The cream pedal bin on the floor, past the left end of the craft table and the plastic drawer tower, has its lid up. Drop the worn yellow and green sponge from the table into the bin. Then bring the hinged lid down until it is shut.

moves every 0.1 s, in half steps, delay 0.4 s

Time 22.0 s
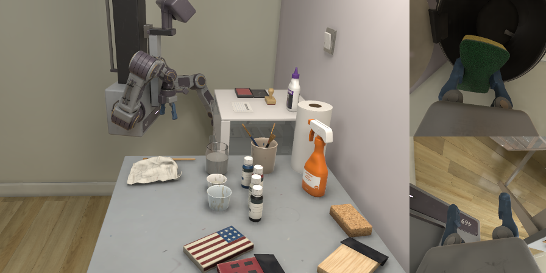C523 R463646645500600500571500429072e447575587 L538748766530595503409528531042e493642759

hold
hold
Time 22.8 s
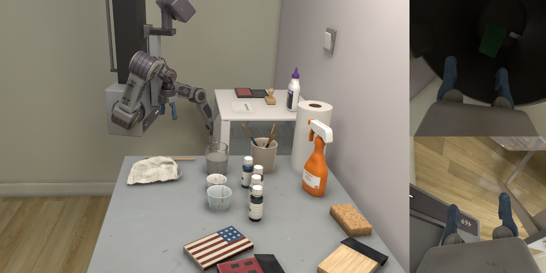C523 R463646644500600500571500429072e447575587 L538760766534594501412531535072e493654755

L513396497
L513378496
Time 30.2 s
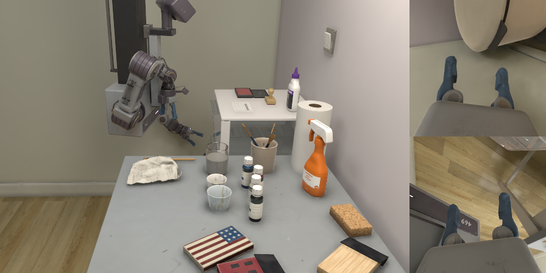C523 R463646644500600500571500429072e447575587 L497734782583555505445581521072e444648782

hold
hold
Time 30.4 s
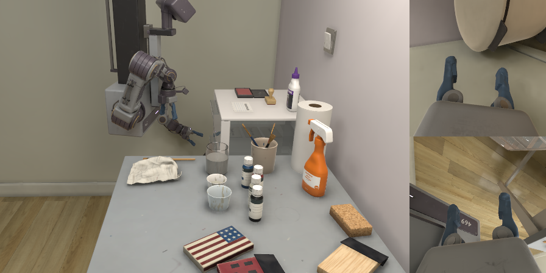C523 R463646644500600500571500429072e447575587 L497734782583555505445581521072e444648782

hold
hold
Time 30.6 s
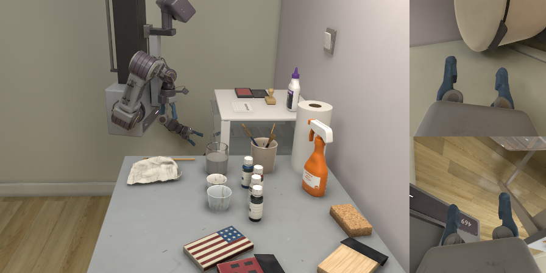C523 R463646644500600500571500429072e447575587 L497734782583555505445581521072e444648782

hold
hold
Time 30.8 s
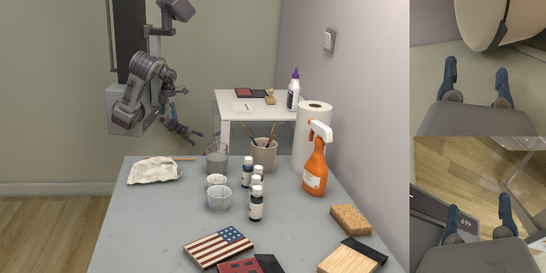C523 R463646644500600500571500429072e447575587 L497734782583555505445581521072e444648782

done
